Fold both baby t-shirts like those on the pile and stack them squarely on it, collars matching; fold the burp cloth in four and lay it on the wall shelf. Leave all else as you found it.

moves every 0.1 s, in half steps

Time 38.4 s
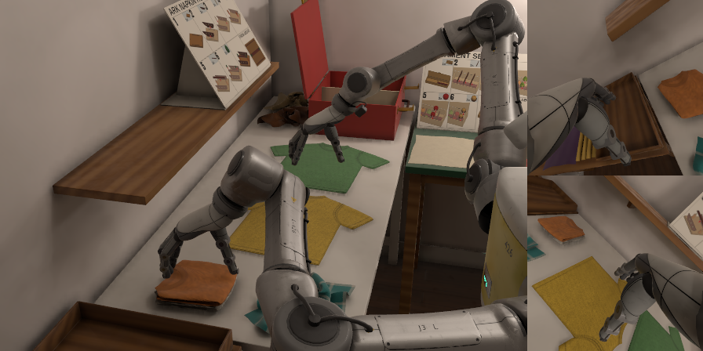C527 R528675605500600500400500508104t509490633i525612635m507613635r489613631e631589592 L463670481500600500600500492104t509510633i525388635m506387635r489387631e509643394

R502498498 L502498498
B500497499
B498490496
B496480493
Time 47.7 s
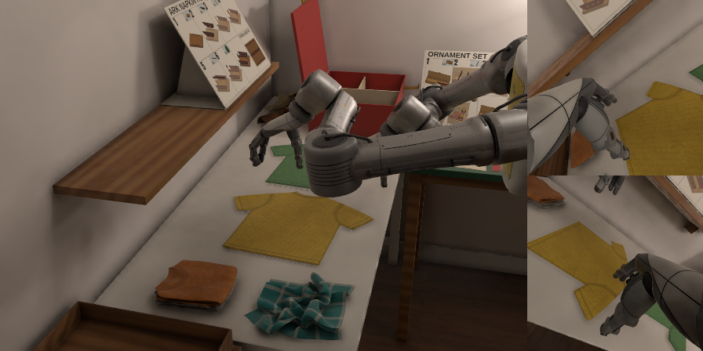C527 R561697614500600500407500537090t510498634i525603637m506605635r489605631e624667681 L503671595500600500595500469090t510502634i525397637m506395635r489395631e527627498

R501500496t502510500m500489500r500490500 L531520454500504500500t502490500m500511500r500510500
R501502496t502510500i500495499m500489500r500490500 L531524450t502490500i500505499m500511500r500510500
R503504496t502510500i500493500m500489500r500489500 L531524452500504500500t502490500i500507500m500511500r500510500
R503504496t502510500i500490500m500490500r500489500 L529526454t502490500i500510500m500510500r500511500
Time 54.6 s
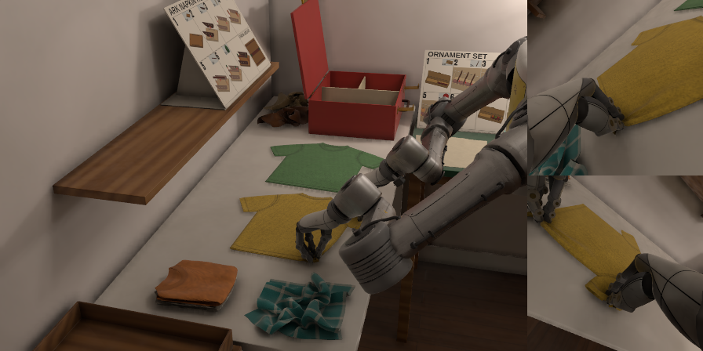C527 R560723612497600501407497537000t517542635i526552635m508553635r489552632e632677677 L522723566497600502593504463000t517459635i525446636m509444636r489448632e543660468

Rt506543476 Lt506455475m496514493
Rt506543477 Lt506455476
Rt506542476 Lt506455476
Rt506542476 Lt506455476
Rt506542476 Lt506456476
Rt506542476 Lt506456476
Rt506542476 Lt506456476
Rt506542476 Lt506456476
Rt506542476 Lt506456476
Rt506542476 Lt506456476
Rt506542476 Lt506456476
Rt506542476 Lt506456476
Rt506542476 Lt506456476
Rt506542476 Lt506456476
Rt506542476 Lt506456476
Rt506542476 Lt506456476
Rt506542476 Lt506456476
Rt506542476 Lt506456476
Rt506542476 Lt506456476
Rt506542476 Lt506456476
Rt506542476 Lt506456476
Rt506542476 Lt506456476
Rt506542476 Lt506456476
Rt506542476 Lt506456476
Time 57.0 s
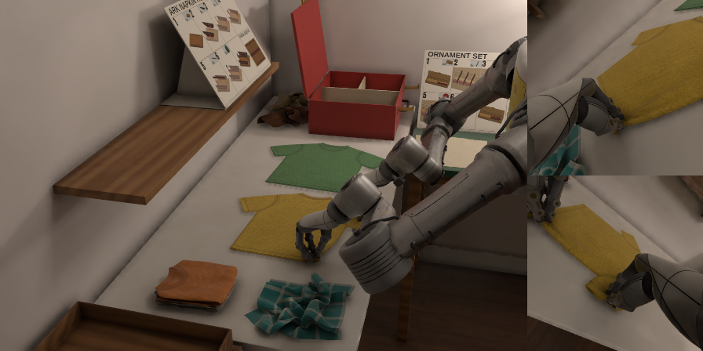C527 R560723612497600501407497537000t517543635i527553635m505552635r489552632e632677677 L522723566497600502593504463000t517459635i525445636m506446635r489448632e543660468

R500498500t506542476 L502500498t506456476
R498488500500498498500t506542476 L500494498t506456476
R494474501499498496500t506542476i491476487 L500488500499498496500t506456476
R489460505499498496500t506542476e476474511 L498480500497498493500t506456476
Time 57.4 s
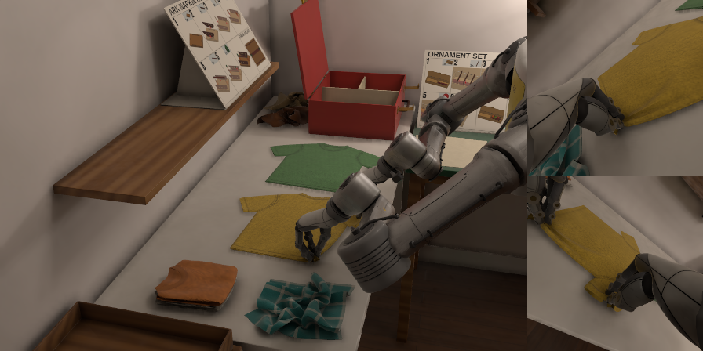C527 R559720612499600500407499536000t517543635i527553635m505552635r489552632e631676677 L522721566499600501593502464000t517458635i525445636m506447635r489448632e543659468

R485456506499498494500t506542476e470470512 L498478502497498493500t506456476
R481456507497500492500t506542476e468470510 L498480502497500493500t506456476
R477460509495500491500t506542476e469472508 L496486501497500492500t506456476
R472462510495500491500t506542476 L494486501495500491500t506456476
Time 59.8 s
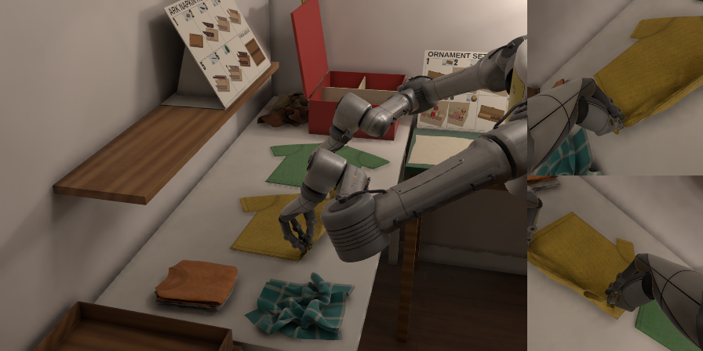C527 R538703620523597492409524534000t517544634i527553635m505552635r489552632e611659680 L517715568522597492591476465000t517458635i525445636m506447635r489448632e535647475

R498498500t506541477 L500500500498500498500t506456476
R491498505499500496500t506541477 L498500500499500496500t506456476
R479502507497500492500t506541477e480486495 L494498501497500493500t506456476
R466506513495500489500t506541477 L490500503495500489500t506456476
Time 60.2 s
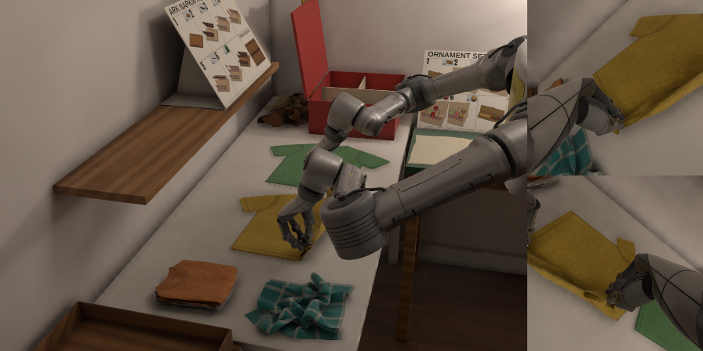C527 R535703621527596490410529534000t517544634i527553635m505552635r489552632e609658679 L516715569526596490590472466000t517458635i525445636m506447635r489448632e535647476

R457510516494500487500t506541477 L487502504494500485500t506456476
R455514518494500485500t506541477 L487504504494500483500t506456476
R457518516494500485500t506541477 L489504505494500485500t506457476
R459522516494500485500t506541477 L489504505494500485500t506457476
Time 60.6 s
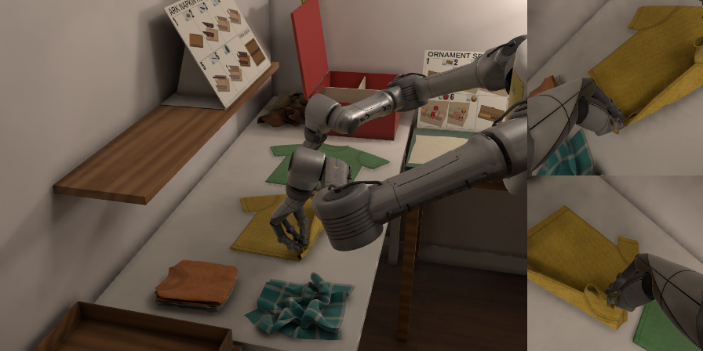C527 R527706624537592487414539532000t517544634i527553636m505552635r489552632e603655676 L514716570536592487586462467000t517458635i525445636m506447635r489448632e533645480

R462528515494500485500t506541477 L490506503494500485500t506457476
R466532513494502485500t506541477 L490508503494500485500t506457476
R470536512494502485500t506541477 L492510503494500485500t506457476
R472538510496500487500t506541477 L492512503494500485500t506457476
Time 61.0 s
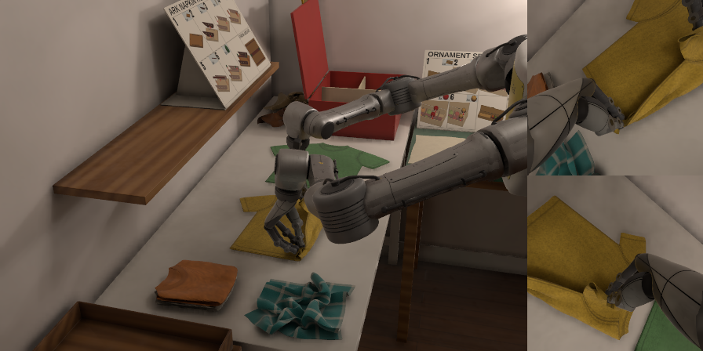C527 R519714627549585481420552530000t517544634i527554636m505552635r489552632e596655670 L512718570547586482581450469000t517458635i525445636m506447635r489448632e532644485

R478538509495500489500t506541477 L493512503494500485500t506457476
R485534506497500492500t506540477 L498510502495500489500t506457476
R491522505499500494500t506540477 L500506502497500493500t506457476
Rt506540477 Lt506457476
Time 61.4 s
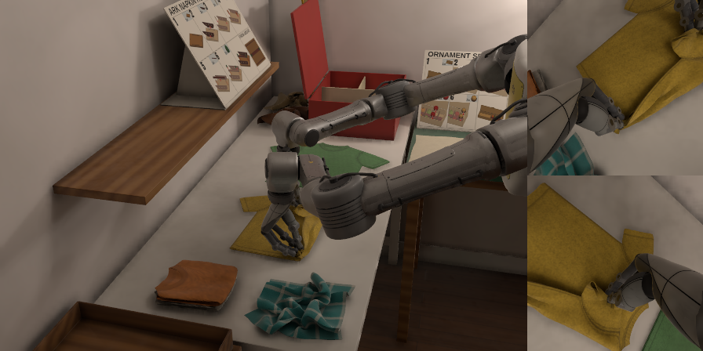C527 R516720628554581480424558529000t518544634i527554636m505552635r489552632e592656664 L511720571554582480577443471000t517458635i525445636m506447634r489448632e532644489

R502500498t506540477 Lt506457476
Rt506540477 Lt506457476
Rt506540477 Lt506457476
Rt506540477 L500498498t506457476
R500498500500500502500t505540477i491476487 Lt506457476
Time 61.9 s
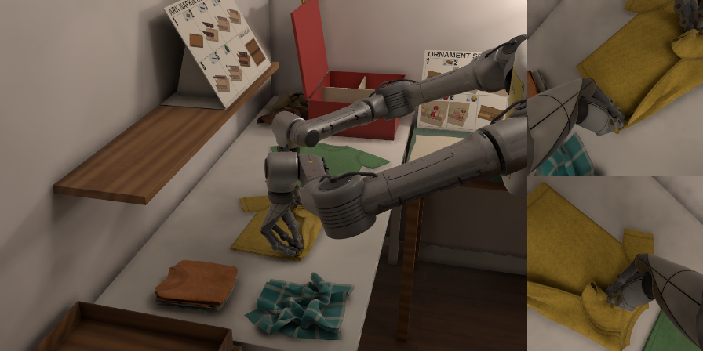C527 R516720628554582480424558529000t518544634i527554636m505552635r489552632e592656664 L511720571553582480577443471000t517458635i525445636m506447634r489448632e532644490

R498496500503500510500t503530485i494484492m501496496r500505500 L498496500505500511500t504468484i495517492m500504497r500495500
R498494502507500519500t500505496i498502499m501510500r500515501 L498494500507500521500t500493495i499496500m501490500r500484501e501498482
R498494502510500526500t497484500i499517500m502521500r500520501 L496494501510500526500t498514499i499482500m501480501r500481500
R495494503510500528500t497480501i499516499r500513499 L496496501510500526500t496524502i498480500m501482501
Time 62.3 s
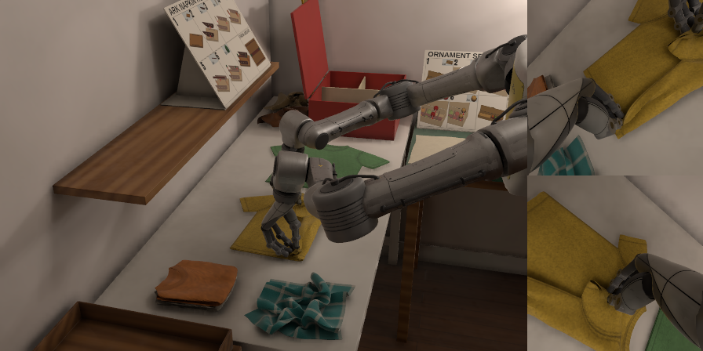C527 R514720629542589484416545532011t517538633i526564636m506567635r489568632e595658667 L509720571541590484584456468010t517461633i526436636m506433635r489432632e532644486

R492496503510500528500t497480501i499518499m501515500r500509499e520508515 L493498503510500526500i499485500m500488501r500490499
R489496505510500526500t499492500i499508500m500505500r500506499 L491496505510500528500t499508501
R489498505510500526500t500499500 L487498504510500528500m500498500
R489500505510500528500 L487498504510500526500
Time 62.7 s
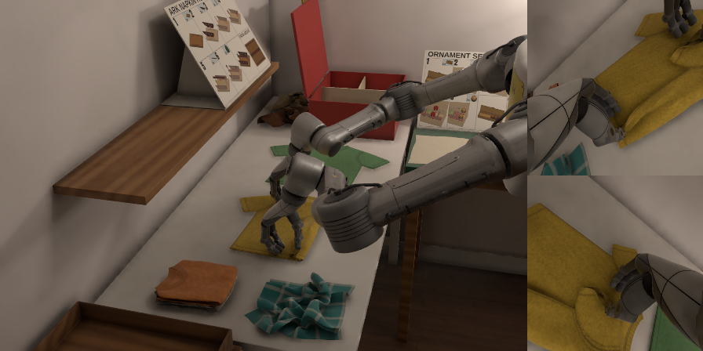C527 R511720630524597491410526534033t515526634i525576635m507575635r489575631e600660670 L506720572523597491591475466033t515474634i525425636m506425635r489425631e534647482

R487498504510500528500i500499500 L487498504510500526500
R485500504509500523500 L487500506511500524500
R483500506507500519500 L483500506509500520500
R483500508506500517500 L481500505508500515500
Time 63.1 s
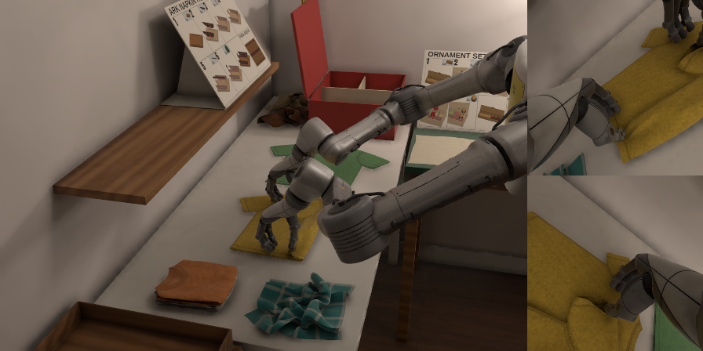C527 R506720632508600497407509535032t515526634i525575635m507575635r489576631e603663670 L502720574508600497593492464033t515474634i525425636m507425635r489424631e536651479

R483498508504500515500 L481500507506500513500
R483498508505500511500 L483498508505500511500e501504508
R483498506503500508500 L483498508503500508500e499500510
R483496506 L481496507501500506500
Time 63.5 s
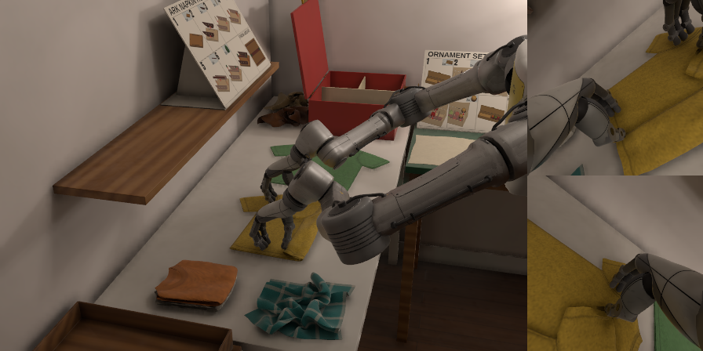C527 R502720633501600500406501535032t515526634i525575635m507575635r489576631e603664670 L497720576501600500593499464033t515474634i525425636m507425635r489424631e536652480

L487498504
R498496502502500502500 L496496501502500502500
hold
hold
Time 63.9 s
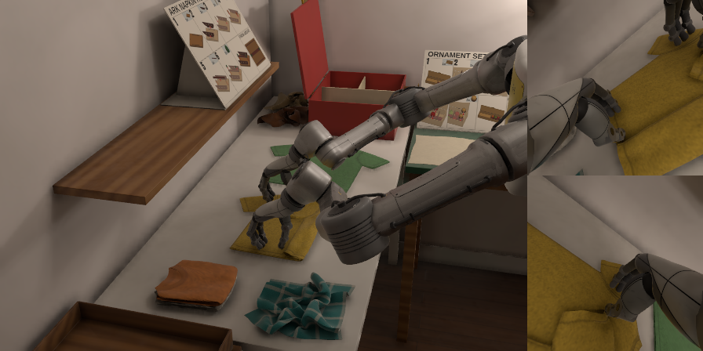C527 R501720634500600500406500535032t515526634i525575635m507575635r489576631e603664669 L496720576500600500593500464033t515474634i525425636m507425635r489424631e536652480

hold
hold
R494492501 L496490501
R483482506 L489482505
R472472512 L478472509
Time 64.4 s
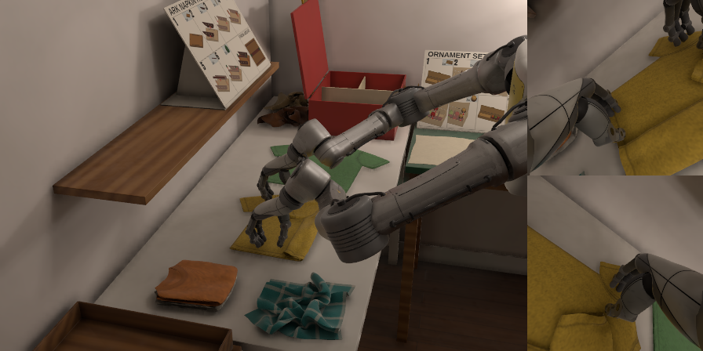C527 R499718635500600500406500535032t515526634i525575635m507575635r489576631e602663669 L495718577500600500593500464033t515474634i525425636m507425635r489424631e536651481

R463468515 L470468512
R457468516e465470489 L463466517
R455470518 L459468518
R454474522 L457472518
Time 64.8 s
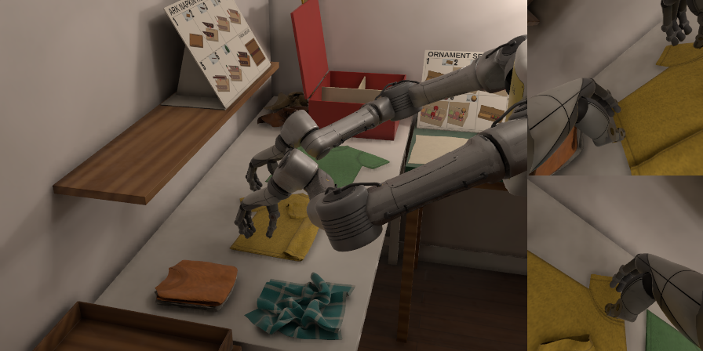C527 R491713638501600500406501535032t515526634i525575635m507575635r489576631e596658667 L487712580500600500593500464033t515474634i525425636m507425635r489424631e533647485

R457478520 L455476518e489478533
R465484515 L463482515
R474488510 L472488510
R489494506 L487494504
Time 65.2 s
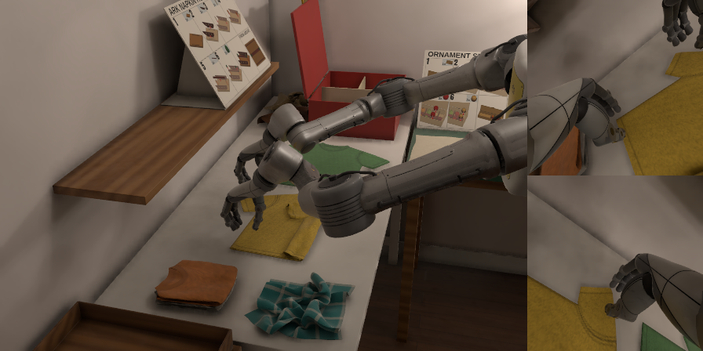C527 R483710642501600500406501535032t515526634i525575635m507575635r489576631e591654664 L479709583500600500593500464033t515474634i525425636m507425635r489424631e532644490

R498494502
L502496500
hold
hold
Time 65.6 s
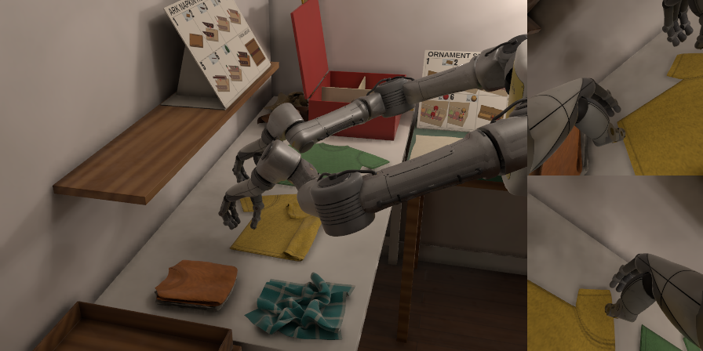C527 R482709642500600500406500535032t515526634i525575635m507575635r489576631e590654664 L478708584500600500593500464033t515474634i525425636m507425635r489424631e531643490

hold
R498504498 L500504500
R496508497500500502500 L498510502500500502500
R492514497 L493518503
R490520499501500504500 L491522505501500504500
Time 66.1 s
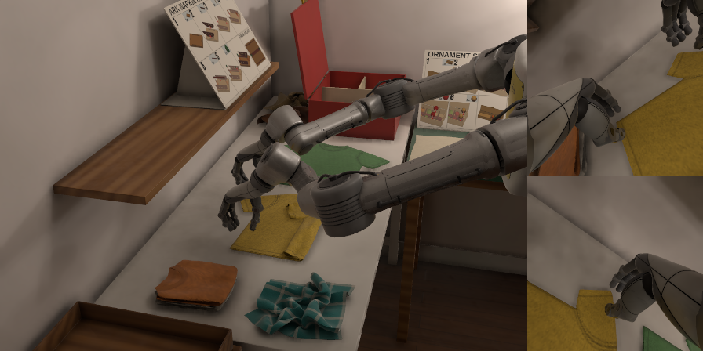C527 R481711642500600500406500535032t515526634i525575635m507575635r489576631e590655662 L477711584499600500593501464033t515474634i525425636m507425635r489424631e532645491

R490524499 L491526505
R494526499501500504500 L493528503501500504500
R496526497 L496528501
R498528500 L498528502502500502500
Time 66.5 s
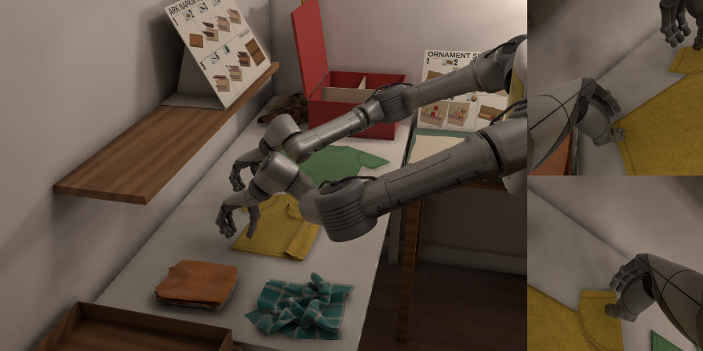C527 R479717642498600501406497535032t515526634i525575635m507575635r489576631e589658659 L475717585497600501593503464033t515474634i525425636m507425635r489424631e533649493

R500526500 L500526502
R502528498 L502526498e504514515
R502522498 L502522498e505510511
R502514498 L502516498e502508512
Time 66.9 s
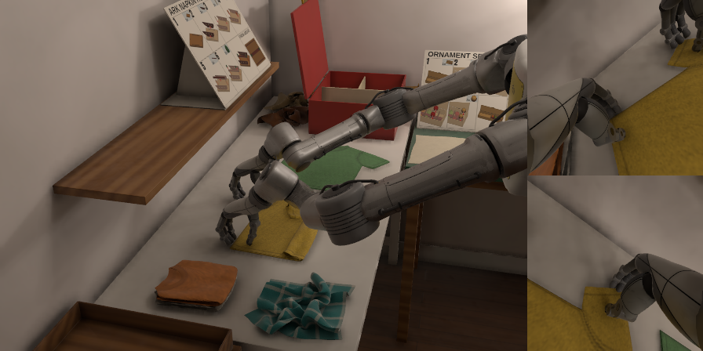C527 R478722642498600501406497535032t515527634i525575635m507575635r489576631e589660657 L475722585497600501593503464033t515474634i525425636m507425635r489424631e534652495

R502506498
L502506500
R502506500
hold
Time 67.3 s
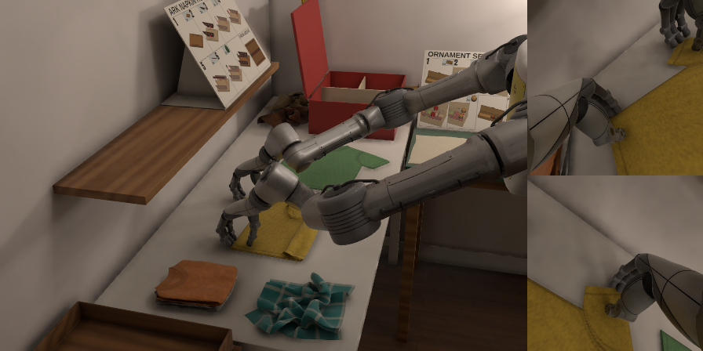C527 R479723642497600501406497535032t515527634i525575635m507575635r489576631e589660656 L475723585497600501593504464032t515474634i525425636m507425635r489424631e534652495

Ri500498500r500499500 Lt500498500i500503500m500502500r500501500
Rt501504500i500495500m500496500r500496500 Lt501494500i500507499m500505500r500504500
hold
Ri500495500m500496500r500496500 Li500506500m500505500r500504500
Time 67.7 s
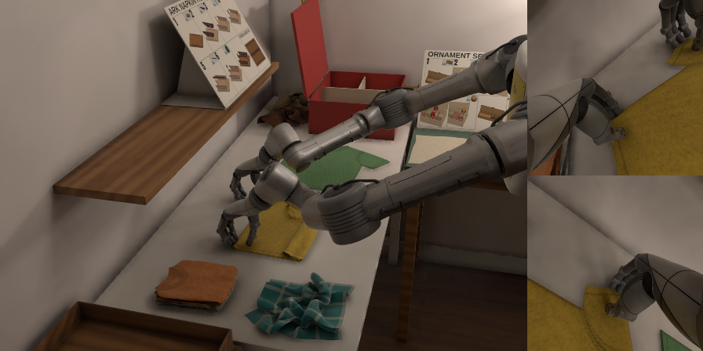C527 R479723642498600501406497535027t515528634i525571635m506572635r489573631e589660656 L475723585497600501593503464025t515471634i525431635m507429635r489428631e534652495

Rt501504500i500495500m500496500r500496500 Lt501495500i500504500m500505500r500504500
Ri500495500m500496500r500496500 Lt501495500i500504500m500505500r500504500
Rt501504500i500495500m500496500r500496500 Lt501495500i500505500m500505500r500504500
Rt501504500i500495500m500496500r500496500 Lt501494500i500505500m500505500r500504500
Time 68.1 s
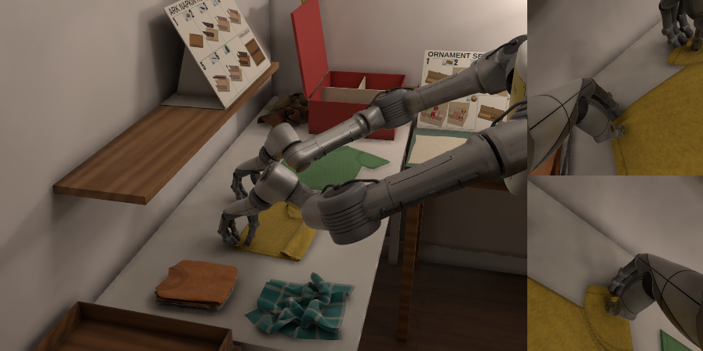C527 R479723642498600501406497535020t515530634i525565636m506567635r489568631e589660656 L475723585497600501593503464016t516467635i525436635m507435635r489432631e534652495

Rt501505500i500495500m500496501r500496500 Lt501494500i500505500m500505500r500504500
Rt501505500i500494500m500496501r500496500 Lt501494500i500506500m500505500r500504500
Rt501505500i500494500m500495500r500496500 Lt501493500i500505500m500505500r500505500
Rt501505500i500494500m500494500r500496500 Lt501493500i500506500m500506500r500505500
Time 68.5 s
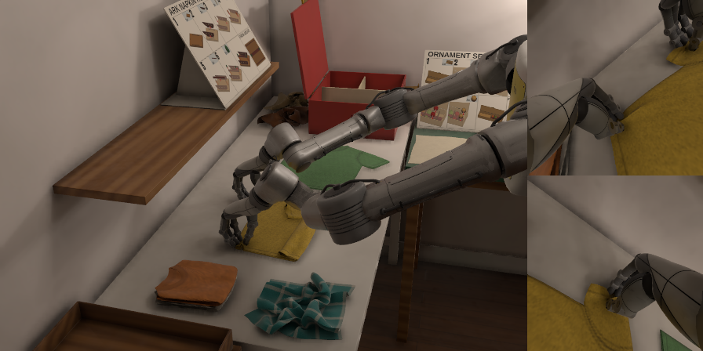C527 R479723642497600501406497535010t516534634i525558636m506562635r489563631e589660656 L475723586497600501593504464004t516462635i525443636m507441636r489438631e534652495

Rt501505500i500494499m500495500r500496500 Lt501493500i500506499m500506500r500505500
Rt501506500i500494499m500495500r500496500 Lt501497499m500506499r500505500
Rt501506500m500495500r500495500 Lt502487496i498507498m500504498r500506500
Rt500502500m500495500r500495500 Lt504470488i495515494m499509495r500506500
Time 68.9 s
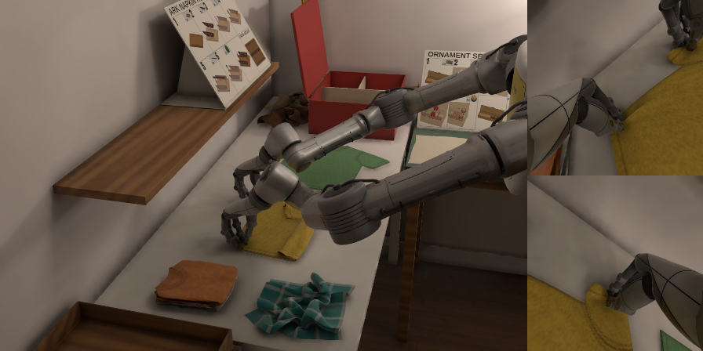C527 R479723641497600501406497535000t516537635i525552635m506556636r489557631e589660657 L475723586497600501593504464000t517460635i526447635m507445636r489444631e534652495

Rt501510497i499496498m500498499r500495500 Lt506457478i493522489m498513492
Rt503526490i496488494m499494496r500496500 Lt506455475i494525487m498514492
Rt505540481i494481490m499490494 Lt506456476
Rt506545477i493479488m499489494 Lt506459477i494521489
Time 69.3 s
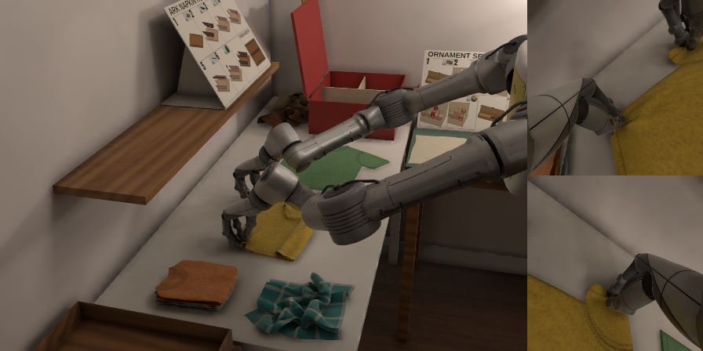C527 R479723641497600501406497535000t516538635i524551634m506551634r489552631e589660657 L475723586496600501593504464000t518455634i525450634m510444636r489448631e534652495

Rt506544477i494478488 Lt506459477
Rt506542477 Lt506458477
Rt506541477 Lt506458476
Rt506541477m502493496 Lt506458476
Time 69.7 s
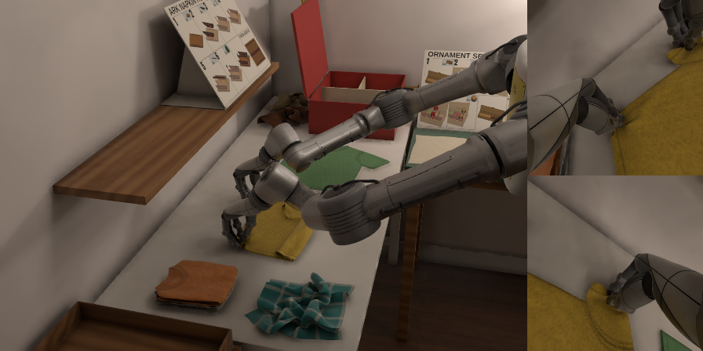C527 R479723641497600501406497535000t517541634i525553635m504550633r489551631e589661657 L475723586496600501593504464000t518455635i525449635m509444636r489448631e534652495

Rt506541478 Lt506458476
Rt506541478 Lt506458476
Rt506541478m498491495 Lt506458476
Rt506541478 Lt506458476
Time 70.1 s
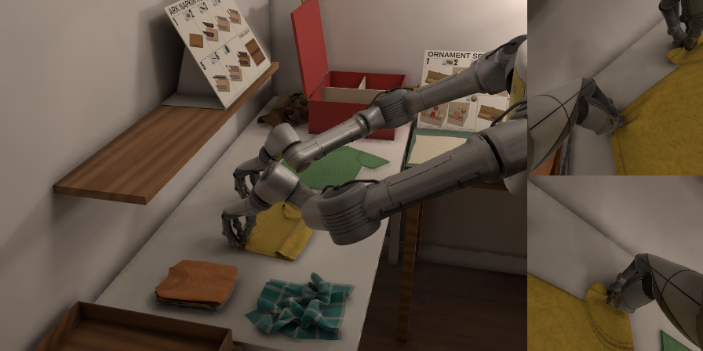C527 R479723642497600501406497535000t517542634i525553635m507551634r489551631e589661657 L475723586496600501593504464000t518455635i525449635m509444636r489449631e535652495

Rt506541478 Lt506458476
Rt506541478 Lt506458476
Rt506541478 Lt506458476
R502500498t506541478 L502502498t506458476
R504490499502502500500t506541478 L502496498500502500500t506458476
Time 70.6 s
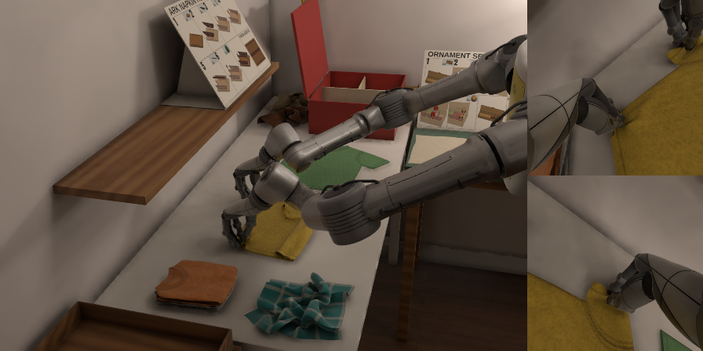C527 R479723641497600501406497535000t517542634i525553635m506551634r489551631e589661657 L475723586496600501593504464000t518455635i525449635m509444637r489449631e534652495

R509476495502504502500t506541478 L505488497t506458476
R515460492501506504500t506541478e505488519 L507478497502504502500t506458476
R524452489501504504500t506541477e511488524 L510474497503504505500t506458476
R528450488503502507500t506541477e513492524 L510478497503502507500t506458476
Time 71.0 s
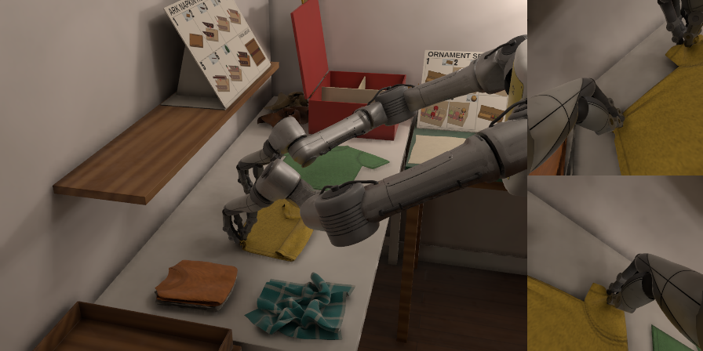C527 R482715640494600502408494538000t517542634i525553635m506551634r489551631e591659661 L476719585494600503592506462000t518455634i525449635m509444637r489449631e534651492

R532456486503500507500t506541477 L508484497503500508500t506458476
R534462487503500507500t506541478 L509486495503500508500t506458476
R539468483503500508500t506541478 L509488493505500509500t506458476
R543470482505500511500t506541477 L513490494505500511500t506458476
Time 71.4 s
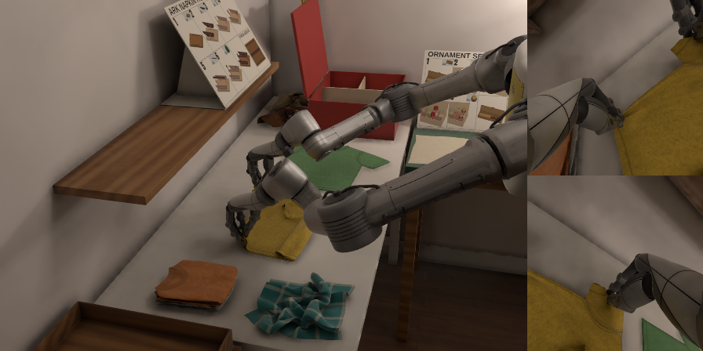C527 R488708637488599505408487538000t517542634i525553635m506551634r489551631e597660667 L477716585488599505592513462000t518455634i525449635m509444637r489449631e535652489

R547476481505500511500t506541477 L515492494504500513500t506458476
R547480481506500513500t506541477 L517492494506500513500t506458476
R550488479506500513500t506541478 L515496494506500513500t506459476m496516491
R550494477506498513500t506541478e533520513 L517500492506500515500t506459476
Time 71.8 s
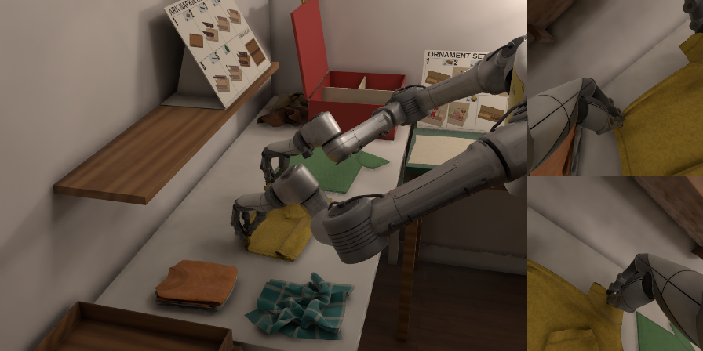C527 R498704633478597509410477537000t517542634i525553635m506551634r489551631e604664671 L480715584479597509590523463000t518452634i526447635m507449634r489449631e537655485

R552502479506498515500t506541478e535522509 L515502492508500517500t506459476
R552510479506500515500t506541477e536528505 L518504490508500515500t505462478m499508496
R550516479506500515500t506541477e536532499 L517506492506500515500t505463478m500505498
R548522479506500513500t506541477e535534497 L517508492506500515500t505463478
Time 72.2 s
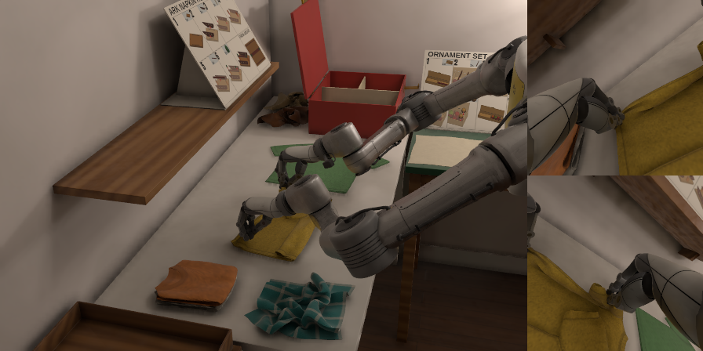C527 R507706629468594513413465536000t517542634i525553635m506551634r489551631e612669673 L483716582468594513587535464000t518451633i526446636m505456631r489449631e540661481

R545526480506500513500t506541478e533534495 L515510494506500513500t505463478
R541532482506500511500t506541478e531534492 L513510494506500511500t499503502i498500500m501489505r500496500
R537538485505500511500t506541477e532532490 L513512496506500513500
R532542486504500513500t506541477e532532488 L511514495506500513500
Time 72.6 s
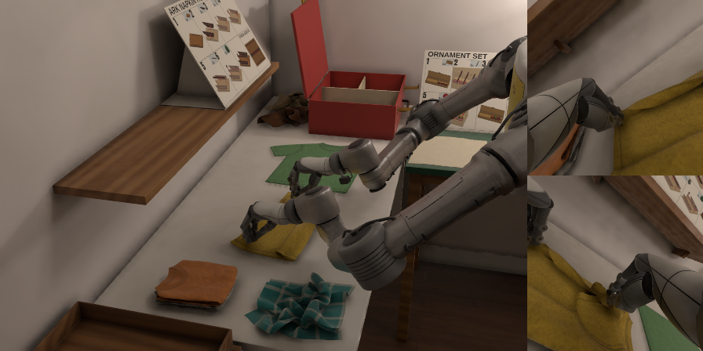C527 R515713626460590517417457534000t517542634i525553635m506551634r489551631e619676672 L485718582459590517583544466000t518453635i525443637m506451633r489445631e544666479

R526540490504500513500t506541478e528530488 L511514495504500513500t500502499i500501499m501494502
R520532491505500511500t506541478e520522489 L508512497505500511500t500502499
R511522495503500507500t506541478 L507508497503500507500
Rt506541478 Lt500498499i499504499m500496502
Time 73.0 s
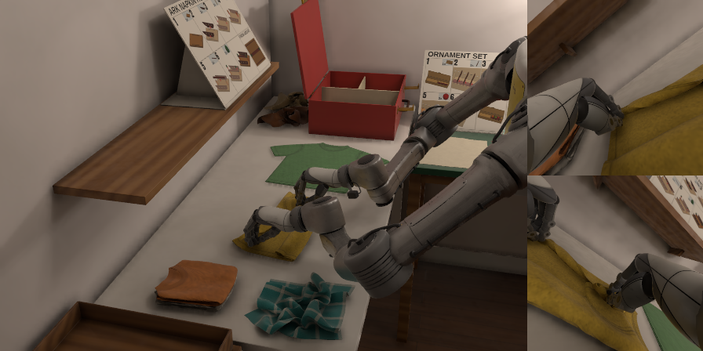C527 R518718625454587519420451533000t517542634i525553636m506551634r489551631e624680670 L486720581454587519580550467000t518453633i526443636m506450633r489445631e547670478

R502502498t506541477 L502500498i499504499
Rt506541477
Rt506541477
Rt506541477 Lm500495502
R502498500t506541477 Li499503499
Rt506541478
R502496500t506541478 Lt500499499
Rt506541477
